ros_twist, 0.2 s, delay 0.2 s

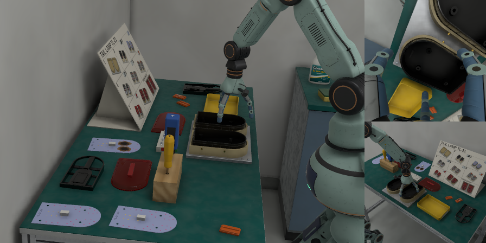R 343 -291 89, 0 1 -100, 100 1 0, 141, tips 0 -79 147, 68 39 147, -68 39 146. Base. Camera 381 1595 871, 7 -91 -40, -99 -10 6

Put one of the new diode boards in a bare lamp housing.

twist: {linear: {x: 0.006, y: 0.125, z: 0.004}, angular: {x: 0.00, y: 0.00, z: 0.00}}
gripper: {position: 0.116}
thumb: {thumb_x: 0.000, thumb_y: 0.007, thumb_z: 0.001}
index: {index_x: 0.000, index_y: 0.000, index_z: 0.000}
middle: {middle_x: 0.005, middle_y: -0.006, middle_z: 0.001}
cmd_vel: {linear: {x: 0.000, y: 0.000}, angular: {z: 0.00}}
